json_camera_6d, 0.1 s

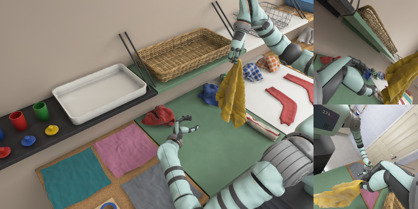R 308 -169 1075, 4 76 65, -57 55 -61, 0, tips 10 32 105, 16 41 105, 2 38 105. L 154 76 1160, 90 -26 35, 44 57 -70, 46, tips 13 -10 104, 18 -69 105, 4 -70 105. Base. Camera 1028, -4 -76 -65
{"right": {"position": [0.308, -0.169, 1.075], "rotation": [0.823, 0.339, -0.457, -0.567, 0.551, -0.612], "gripper": 0.000, "thumb": [0.010, 0.032, 0.105], "index": [0.016, 0.041, 0.105], "middle": [0.002, 0.038, 0.105]}, "left": {"position": [0.154, 0.076, 1.160], "rotation": [0.017, -0.781, -0.625, 0.438, 0.567, -0.697], "gripper": 0.046, "thumb": [0.013, -0.010, 0.104], "index": [0.018, -0.069, 0.105], "middle": [0.004, -0.070, 0.105]}, "base": [0.000, 0.000, 0.000]}

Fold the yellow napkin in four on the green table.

{"right": {"position": [0.310, -0.167, 1.074], "rotation": [0.823, 0.338, -0.457, -0.566, 0.551, -0.613], "gripper": 0.000, "thumb": [0.014, 0.048, 0.099], "index": [0.016, 0.032, 0.101], "middle": [0.004, 0.034, 0.103]}, "left": {"position": [0.160, 0.061, 1.171], "rotation": [0.002, -0.774, -0.633, 0.374, 0.588, -0.718], "gripper": 0.042, "thumb": [0.013, -0.014, 0.104], "index": [0.018, -0.066, 0.105], "middle": [0.004, -0.068, 0.105]}, "base": [0.000, 0.000, 0.000]}
